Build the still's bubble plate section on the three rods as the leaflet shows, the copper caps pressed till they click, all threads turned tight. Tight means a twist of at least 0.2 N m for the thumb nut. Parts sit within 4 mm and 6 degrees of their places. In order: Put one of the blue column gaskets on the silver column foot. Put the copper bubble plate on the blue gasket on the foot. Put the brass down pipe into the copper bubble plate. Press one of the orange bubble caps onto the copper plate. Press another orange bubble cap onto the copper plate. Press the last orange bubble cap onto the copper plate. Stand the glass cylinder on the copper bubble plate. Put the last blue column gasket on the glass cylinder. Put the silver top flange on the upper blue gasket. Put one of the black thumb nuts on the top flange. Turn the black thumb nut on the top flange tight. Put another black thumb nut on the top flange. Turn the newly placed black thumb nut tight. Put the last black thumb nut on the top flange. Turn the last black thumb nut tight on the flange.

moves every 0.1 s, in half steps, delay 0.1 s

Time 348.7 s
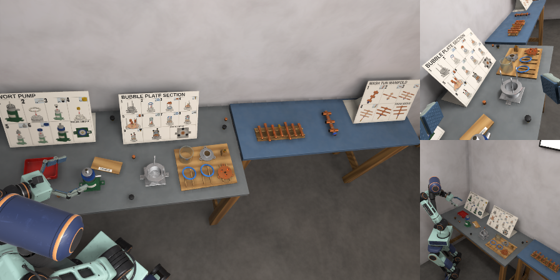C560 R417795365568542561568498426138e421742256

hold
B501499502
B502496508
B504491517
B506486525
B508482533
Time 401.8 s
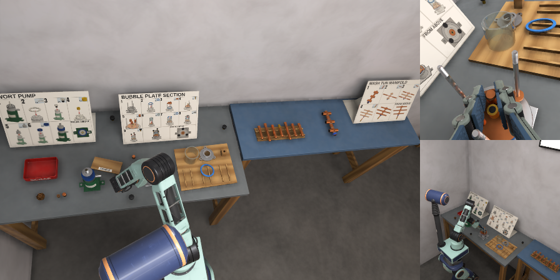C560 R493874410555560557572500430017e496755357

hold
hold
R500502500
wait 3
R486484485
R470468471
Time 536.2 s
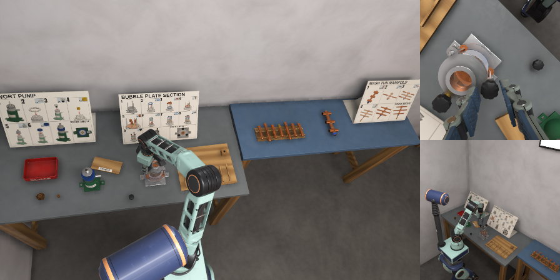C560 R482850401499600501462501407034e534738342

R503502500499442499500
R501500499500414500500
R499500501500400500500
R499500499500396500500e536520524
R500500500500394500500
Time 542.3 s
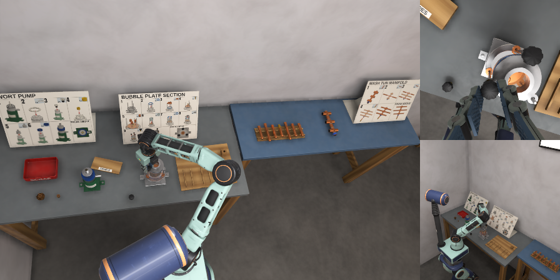C560 R483851400501600500577499564025e559759361

R497504503500610500500
R497504503500608500500
R498504504500608500500e468468475
R498504504500608500500
R500504503501610499500
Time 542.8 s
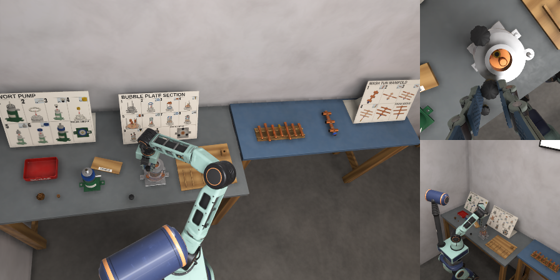C560 R483851400500600500594500467025e550749354

R500504503501608499500
R501504504501608499500e467476479
R503504503501608499500
R503504503501608499500
R503504503501610499500
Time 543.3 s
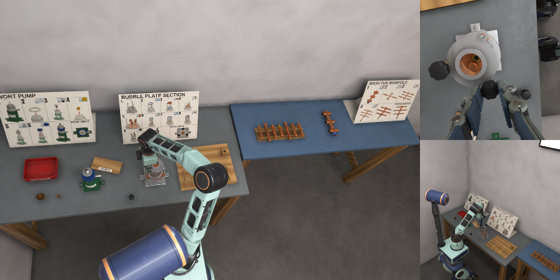C560 R482851401500600500520500402025e540741347

R501504501500602497500
R501504501500562497500
R503504500500522500500
hold
hold
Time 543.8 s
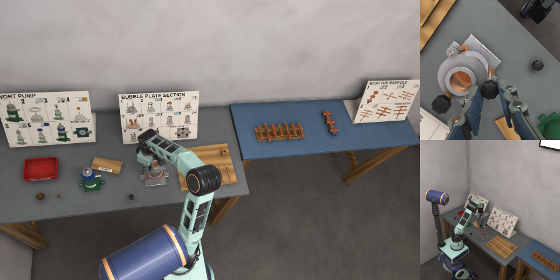C560 R482851401499600500462500408025e534738343

R500500500500500500500
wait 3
R500500500500500500510
R500500500500500500508
hold
hold
R500500500500498500500
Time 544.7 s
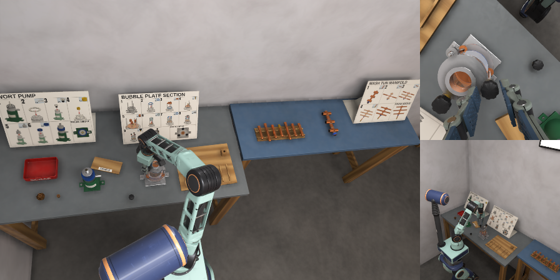C560 R482851401499600500461500408034e534738343

R501502501500486500500
R503502500500470500500
R503502500500442500500
R500500500501414499500
R500500500501400499500
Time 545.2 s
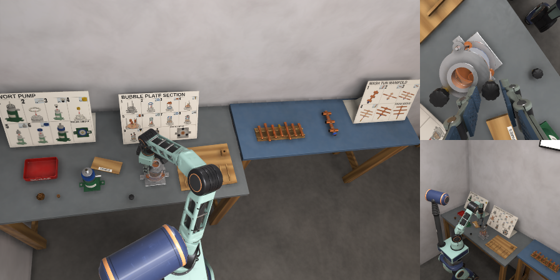C560 R483851401500600500494500400034e537739345

R499500499500396500500e536520524
R500500500500396500500
R501500501500394500500
R499502499500394500500
R499500501500396500500
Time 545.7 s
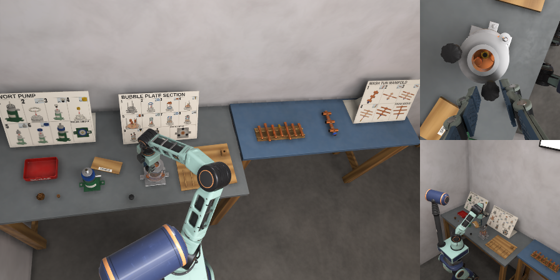C560 R483851401500600501574500433034e544744350

R500500500500398500500e537534528
R500500500500396500500
R500502500500396500500
R499500499500396500500
R500500500500394500500
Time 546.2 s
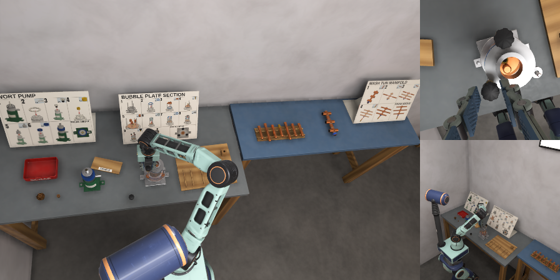C560 R483851401500600501597500525034e554753357

R500500500500396500500e528544526
R500502500500396500500
R500502500500396500500
R500500500500396500500
R500500500500396500500e518544525
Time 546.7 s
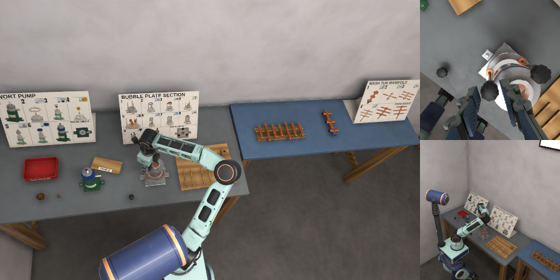C560 R483851401500600501531499595034e561764363

R500500500500394500500
R499500499500396500500
R499500499500394500500e508542520
R499500501501396499500
R499500501501396499500
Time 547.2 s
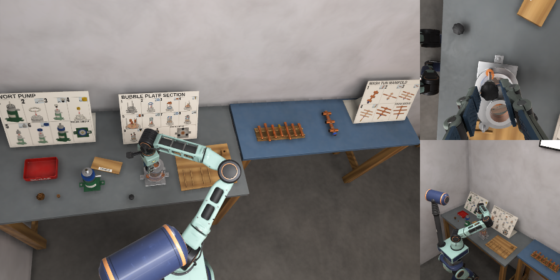C560 R483851401500600500437499578034e565775369

R499500499500396500500e505540517
R500502500499394499500
R501502501500394500500
R500500500500396500500e504536513
R500498500501396499500
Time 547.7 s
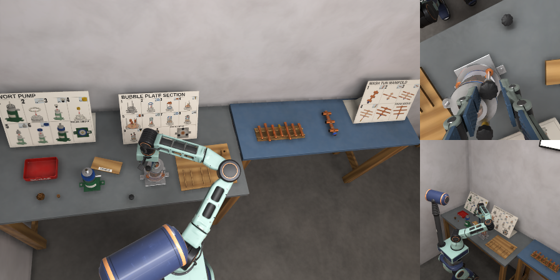C560 R482851401500600500401500490034e567785373

R500500500501416499500
R500500500500440500500
R500500500500468500500
R500502500499490499500
hold
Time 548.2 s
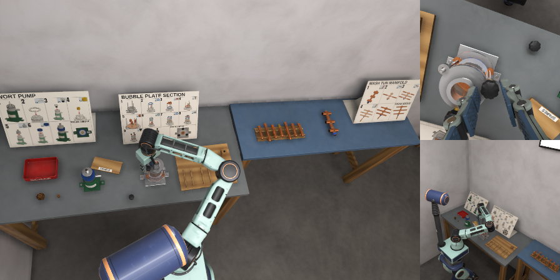C560 R483851401500600501429500429034e567791375

R500500500500500500500
R500500500500500500482
Re501506501
hold
hold
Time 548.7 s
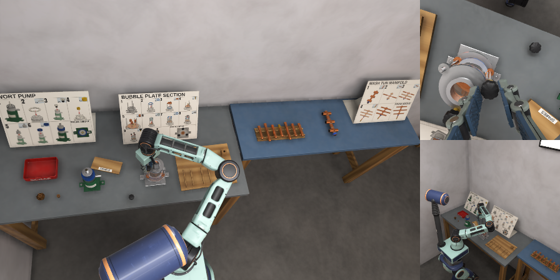C560 R483851401500600500430500429026e567791375

hold
hold
hold
hold
R500502500500516500500
R500502500500536500500
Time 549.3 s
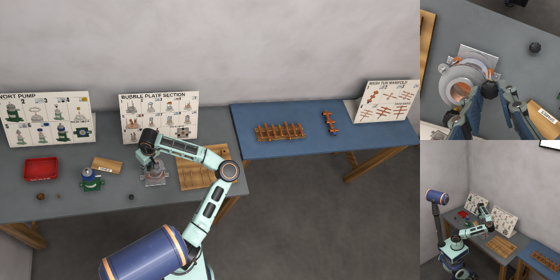C560 R483851401500600500429500430025e567792376

R500502500500566500500e500484494
R499502499500594500500
R499502499500604500500
R499502499500608500500e498468489
R499502499500610500500
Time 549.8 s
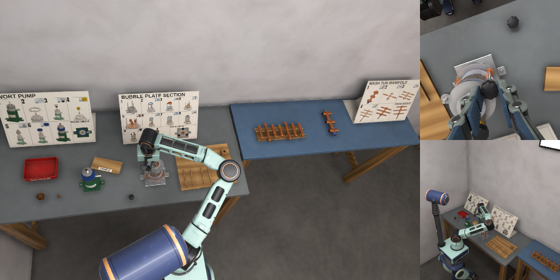C560 R483851401500600500400500499025e567785373

R499502499500608500500
R496502498500606500500e492464486
R496502498500608500500
R496502498500608500500
R496502498500608500500e486462483
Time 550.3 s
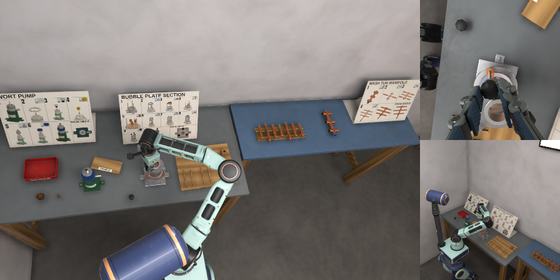C560 R483851401500600501448500585025e565775369

R494504500500608500500
R496504501500608500500
R496504501500606500500
R496504501500608500500e479462481
R496504501500608500500
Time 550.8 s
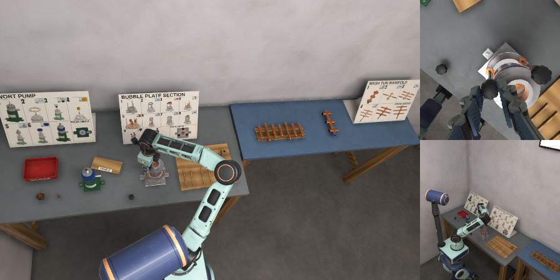C560 R483851401500600500545499589025e561763363

R497504503500610500500
R497504503500608500500
R497504503500608500500e471464475
R498504504501608501500
R498504504500608500500
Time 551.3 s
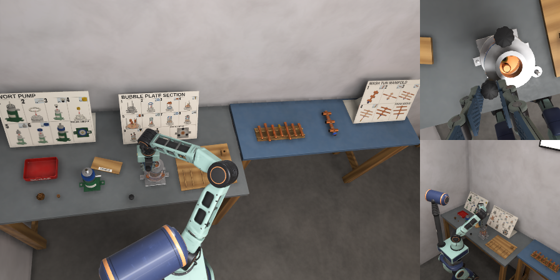C560 R483851400500600500600500507025e553753357

R498504504500608500500
R500504503501608499500e464468476
R500504503501608499500
R501504504501610499500
R503504503501608499500
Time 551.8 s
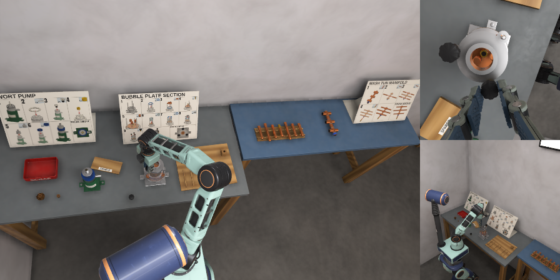C560 R482851400499600500557500418025e544744350

R503504503500606497500
R503504503500608497500e468486483
R503504503500602497500
R503504500500562500500
R503504500500522500500
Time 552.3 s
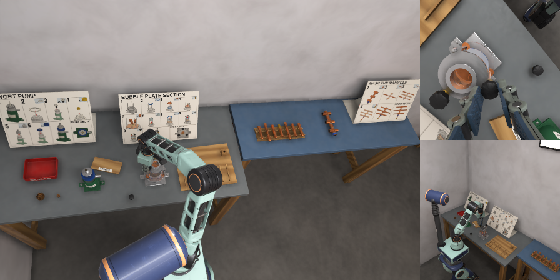C560 R482851401500600501466500406025e535739344

hold
hold
R500500500500500500500
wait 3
R500500500500498500510
R500500500500498500509
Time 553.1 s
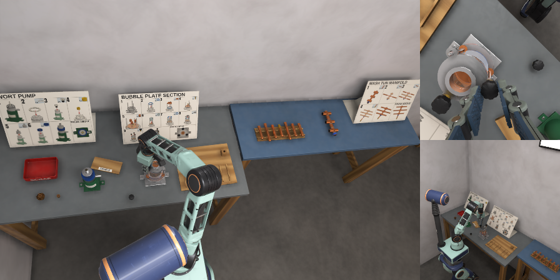C560 R482851401499600501462500408025e534738343

R500500500500500500500
hold
R500500500500494500500
R503502500499480499500
R503502500499458499500
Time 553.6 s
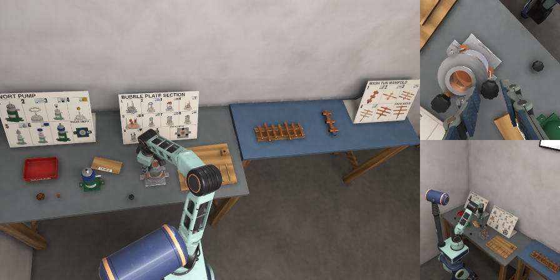C560 R482851401500600501466500406034e534738343

R500502500500428500500
R500500500500404500500
R500500500500394500500
R500500500500394500500e538522522
R500500500500394500500
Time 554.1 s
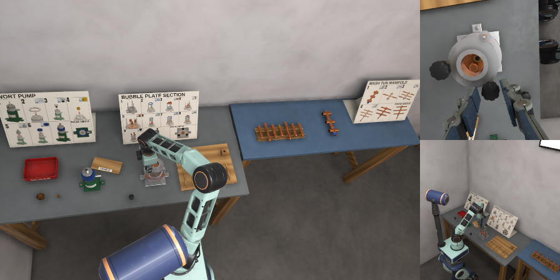C560 R483851401500600500543500410034e539741347

R500500500500392500500
R500500500500394500500
R499502499500394500500
R500502500499394501500e539538529
R500500500499394501500
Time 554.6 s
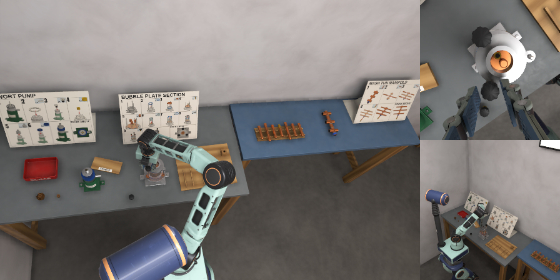C560 R482851401500600501599500488034e549748353

R500500500500394500500
R497500500500392500500e532542528
R500500500500394500500
R501500501500402500500
R500500500500426500500
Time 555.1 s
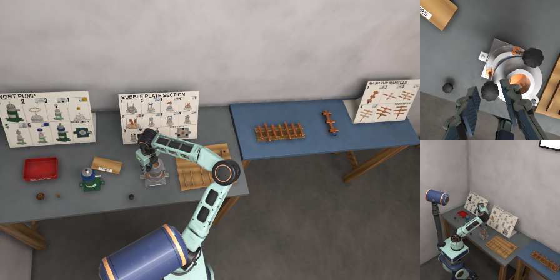C560 R483851401500600500563500577034e558759361

R499502499500454500500
R500502500500480500500
hold
hold
R500500500500500500482
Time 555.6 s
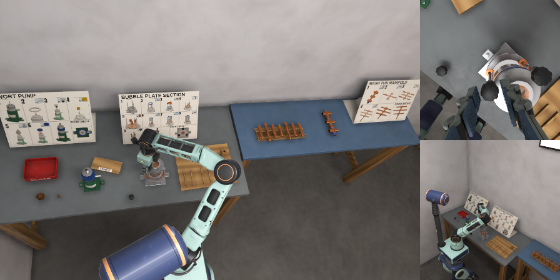C560 R483851401500600500538500593034e561763363

hold
hold
hold
hold
hold
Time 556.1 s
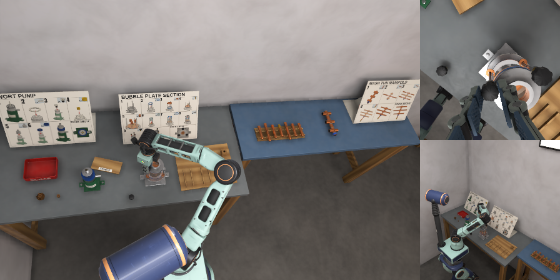C560 R483851401500600500537500593025e561763363

hold
R500500500500516500500
R500502500500538500500e496490496
R500502500500566500500
R500502500500592500500
R500502500500604500500
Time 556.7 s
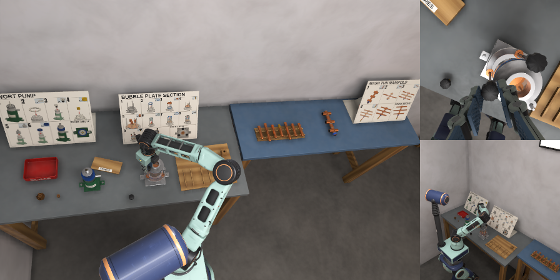C560 R483851401500600500569500573025e559761362

R500502500500606500500
R500502500500608500500e471466475
R500502500500608500500
R500502500500608500500
R499502499500608500500
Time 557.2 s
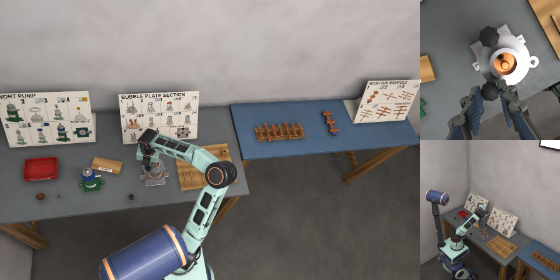C560 R483851401500600500598500480025e551750355

R499502499500606500500
R499502499500600500500e468476481
R499502501500568500500
R499502501500536500500
R499502501500522500500
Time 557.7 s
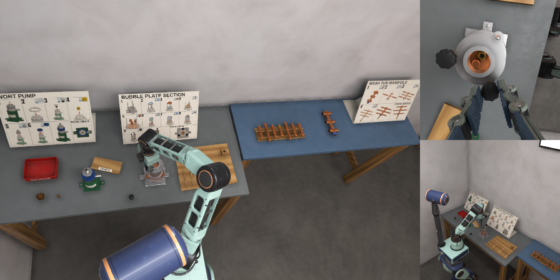C560 R483851401500600500555500416026e543743349

R500500500500492500500
hold
hold
hold
hold
R500500500500520500500
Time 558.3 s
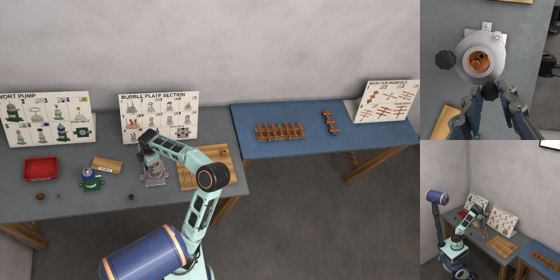C560 R483851401500600500555500416025e543743348

R500500500500542500500
R499500501500534500500
hold
hold
R500500500500504500510
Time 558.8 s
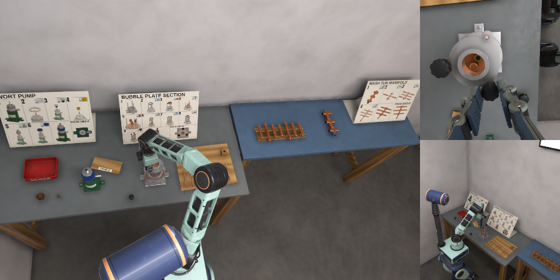C560 R483851401500600500539500408025e541742347

R500500500500504500508
hold
hold
hold
hold
R500476500500498500500
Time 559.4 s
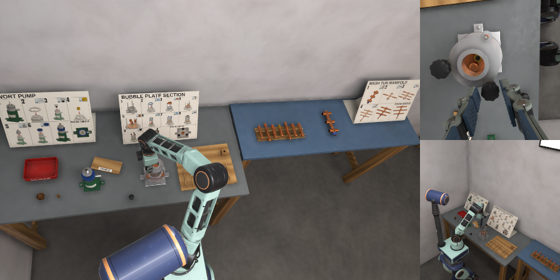C560 R483851401500600500537500407033e540741347

R497458497500494500518
R493474490500476500500
R488506484500458500500
R484528477500442500500
R481536471500430500500e518522527
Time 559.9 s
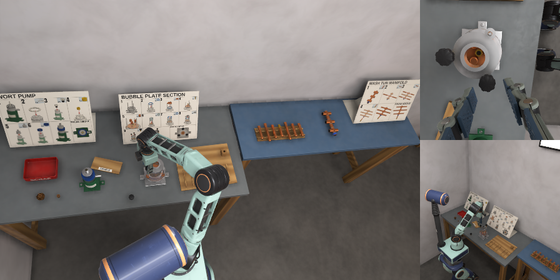C560 R481847399500600501553500415051e541740345

R480540467500424500500
R481542468499424501500
R478542468499424501500
R478542468500424500500
R478542468500424500500
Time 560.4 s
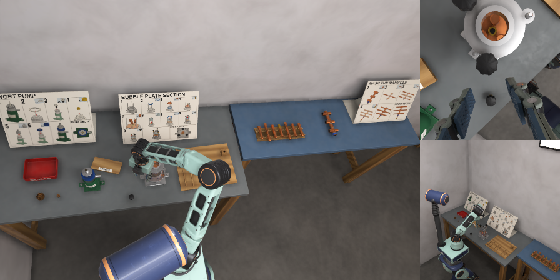C560 R476858391500600500595500469051e545747353

R478542468499424501500
R480542467499424501500e506538538
R480542467501424501500e502538537
R478540468501424501500
R480540470500426500500
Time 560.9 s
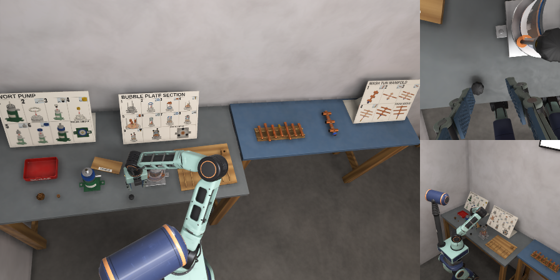C560 R470870382500600500591500540052e545756363

R481538471500432500500
R484532474499440501500
R488524481499454501500
R492518486500468500500
R496508493500484500500
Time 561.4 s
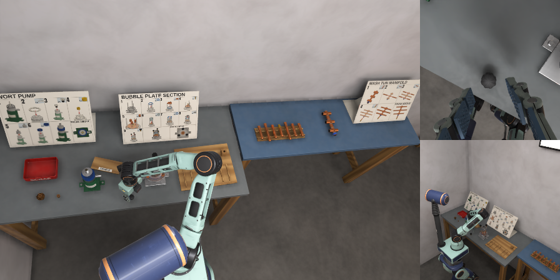C560 R465879375500600500552500585052e541765371

R499502499
hold
R500500500
hold
hold
R500516506501510501486e500512508
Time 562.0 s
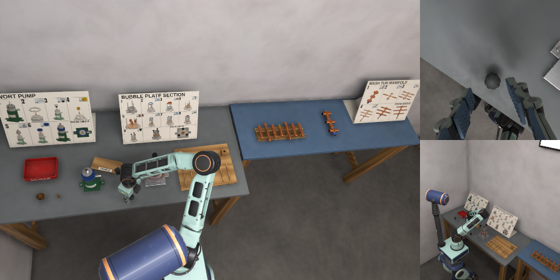C560 R465880374500600500546500589052e541766372

R500534511501518501500
R500538508500512500500
R497530503500504500500
R500516500
hold
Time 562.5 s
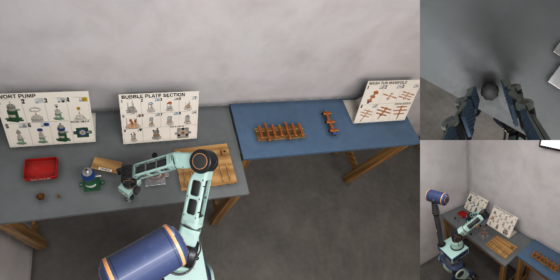C560 R465888375500600500554500584038e539769375

hold
hold
R500500500500500500478
hold
hold
hold
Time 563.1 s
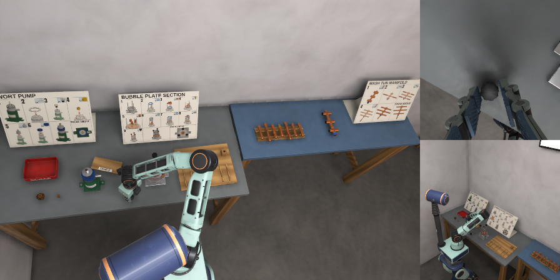C560 R465888375500600500554500584026e539770375

hold
hold
hold
hold
R500474500
R503448503500494500500
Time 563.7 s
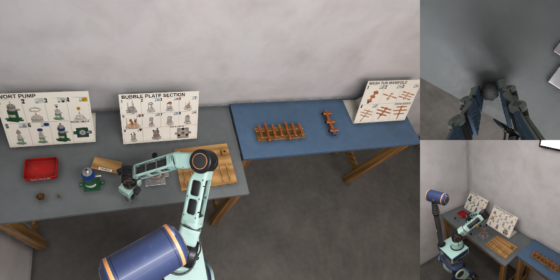C560 R465887375500600500554500584025e539770375

R512434510500474500500
R522430518500452500500
R532420525500432500500e563498479
R535414528499420499500e567508484
R537410531499414499500e563512482
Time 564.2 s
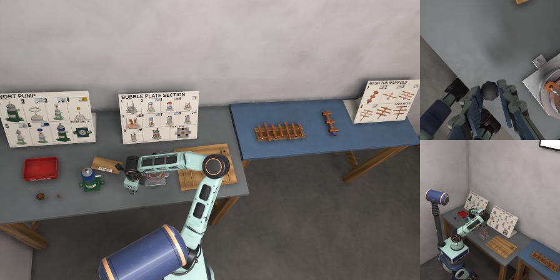C560 R470867379499600501515499599025e550764369

R537410531499414499500e554514485
R537408531500412500500e548516487
R539410532500412500500e540518493
R540426534500410497500e534528501
R540448534500408497500
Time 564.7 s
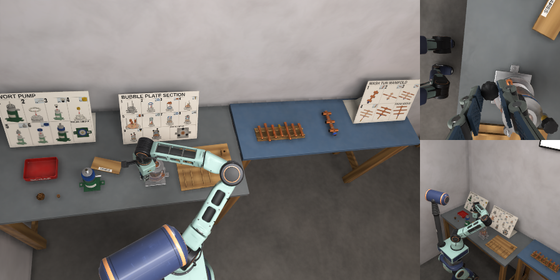C560 R480842388499600500438499578025e565768364

R540474534501408499500
R540494534501408499500
R540508534501406499500
R540512534500408500500e524558513
R540514531500410500500e521542505
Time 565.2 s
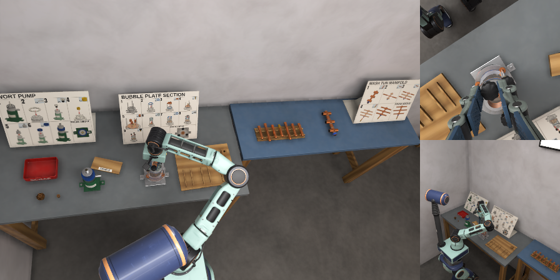C560 R491838397499600500400499502025e573780367

R539514529501412499500e519516493
R533512526501422499500
R526512522501438499500
R517522515501458499500
R508528506500478500500
